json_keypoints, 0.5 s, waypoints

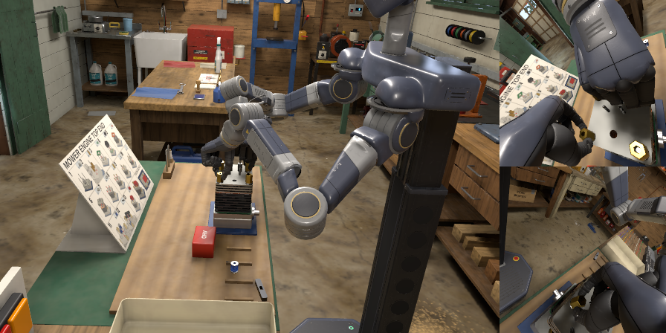R 402 -44 193, 0 -1 -100, -33 94 -1, 6, tips 13 32 124, 16 62 125, 7 44 71, -9 40 63, -21 40 57. L 484 40 194, 0 1 -100, -65 76 1, 3, tips 16 -34 123, 15 -62 124, 7 -43 70, -10 -41 63, -21 -40 57. Base. Camera 456 1158 722, -4 -91 -41, -100 2 6
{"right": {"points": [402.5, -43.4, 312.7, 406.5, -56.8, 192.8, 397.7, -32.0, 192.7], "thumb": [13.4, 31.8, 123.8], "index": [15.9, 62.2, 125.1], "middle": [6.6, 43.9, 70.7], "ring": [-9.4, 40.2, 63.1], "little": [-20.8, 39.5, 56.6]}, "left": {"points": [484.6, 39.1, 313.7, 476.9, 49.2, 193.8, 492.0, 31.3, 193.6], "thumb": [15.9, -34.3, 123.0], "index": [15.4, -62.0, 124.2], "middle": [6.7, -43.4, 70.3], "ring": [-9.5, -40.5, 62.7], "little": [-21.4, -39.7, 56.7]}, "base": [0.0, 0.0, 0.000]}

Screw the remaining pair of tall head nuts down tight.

{"right": {"points": [402.2, -44.8, 312.4, 395.2, -52.4, 192.4, 408.2, -37.2, 192.4], "thumb": [16.7, 47.2, 118.7], "index": [17.8, 47.4, 120.0], "middle": [6.6, 44.0, 65.7], "ring": [-10.4, 40.2, 59.1], "little": [-21.1, 40.7, 53.4]}, "left": {"points": [484.5, 38.9, 313.2, 488.3, 48.5, 193.2, 481.7, 29.7, 193.1], "thumb": [16.2, -47.5, 118.7], "index": [17.8, -48.2, 119.8], "middle": [6.7, -43.5, 65.5], "ring": [-10.0, -40.6, 59.1], "little": [-20.8, -40.6, 52.9]}}
